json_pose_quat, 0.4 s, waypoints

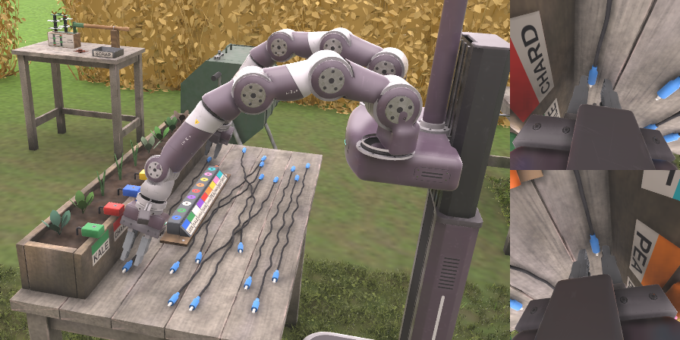R 613 -336 37, 29 -25 -92, 96 1 29, 23. L 608 363 34, 26 25 -93, -96 1 -26, 23. Base. Camera 151 1338 716, 16 -91 -39, -98 -20 5
{"right": {"position": [0.613, -0.336, 0.037], "rotation": [0.195, 0.702, 0.685, 0.015], "gripper": 0.023}, "left": {"position": [0.608, 0.363, 0.034], "rotation": [0.183, -0.703, 0.687, -0.005], "gripper": 0.023}, "base": [0.000, 0.000, 0.000]}

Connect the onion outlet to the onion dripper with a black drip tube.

{"right": {"position": [0.621, -0.335, 0.019], "rotation": [0.197, 0.705, 0.681, 0.015]}, "left": {"position": [0.617, 0.363, 0.019], "rotation": [0.192, -0.708, 0.679, -0.012]}}
